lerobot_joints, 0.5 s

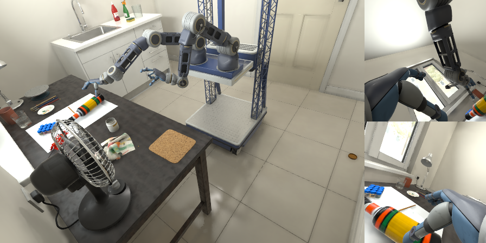R joints 15 64 2 54 81 -34 -36, 969 -420 874, 61 -24 -75, 21 -87 44, 81, tips 13 -10 103, 18 89 104, 3 90 105, -11 90 102. L joints -6 47 8 119 -33 -97 3, 732 -108 930, 68 -68 -26, -19 18 -96, 81, tips 13 10 103, 20 -90 104, 5 -90 106, -8 -34 56. Torso joints 420. Camera 1367 811 1457, -53 -56 -64, -64 76 -14
{"right_j1.pos": 14.7, "right_j2.pos": 64.2, "right_j3.pos": 1.9, "right_j4.pos": 54.4, "right_j5.pos": 80.8, "right_j6.pos": -34.3, "right_j7.pos": -36.3, "right_grip.pos": 100, "right_thumb_x.pos": 12.5, "right_thumb_y.pos": -10.4, "right_thumb_z.pos": 103.3, "right_index_x.pos": 17.7, "right_index_y.pos": 89.0, "right_index_z.pos": 104.3, "right_middle_x.pos": 3.3, "right_middle_y.pos": 89.6, "right_middle_z.pos": 105.3, "right_ring_x.pos": -10.5, "right_ring_y.pos": 89.9, "right_ring_z.pos": 102.2, "left_j1.pos": -6.1, "left_j2.pos": 47.1, "left_j3.pos": 7.6, "left_j4.pos": 119.3, "left_j5.pos": -33.4, "left_j6.pos": -97.3, "left_j7.pos": 3.1, "left_grip.pos": 100, "left_thumb_x.pos": 12.6, "left_thumb_y.pos": 10.4, "left_thumb_z.pos": 103.3, "left_index_x.pos": 20.2, "left_index_y.pos": -89.5, "left_index_z.pos": 104.2, "left_middle_x.pos": 5.2, "left_middle_y.pos": -90.0, "left_middle_z.pos": 105.6, "left_ring_x.pos": -8.3, "left_ring_y.pos": -33.8, "left_ring_z.pos": 55.5, "t1.pos": 420.3}

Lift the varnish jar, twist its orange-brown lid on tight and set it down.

{"right_j1.pos": 14.7, "right_j2.pos": 63.4, "right_j3.pos": 2.0, "right_j4.pos": 54.2, "right_j5.pos": 82.0, "right_j6.pos": -34.2, "right_j7.pos": -37.9, "right_grip.pos": 100, "right_thumb_x.pos": 12.5, "right_thumb_y.pos": -10.3, "right_thumb_z.pos": 103.3, "right_index_x.pos": 17.8, "right_index_y.pos": 89.0, "right_index_z.pos": 104.3, "right_middle_x.pos": 3.3, "right_middle_y.pos": 89.6, "right_middle_z.pos": 105.3, "right_ring_x.pos": -10.6, "right_ring_y.pos": 89.9, "right_ring_z.pos": 102.2, "left_j1.pos": -6.1, "left_j2.pos": 45.8, "left_j3.pos": 7.7, "left_j4.pos": 119.7, "left_j5.pos": -33.1, "left_j6.pos": -96.4, "left_j7.pos": 3.7, "left_grip.pos": 100, "left_thumb_x.pos": 12.6, "left_thumb_y.pos": 10.6, "left_thumb_z.pos": 103.9, "left_index_x.pos": 19.8, "left_index_y.pos": -89.9, "left_index_z.pos": 103.5, "left_middle_x.pos": 4.4, "left_middle_y.pos": -90.6, "left_middle_z.pos": 105.8, "left_ring_x.pos": -8.3, "left_ring_y.pos": -33.8, "left_ring_z.pos": 55.6, "t1.pos": 376.1}
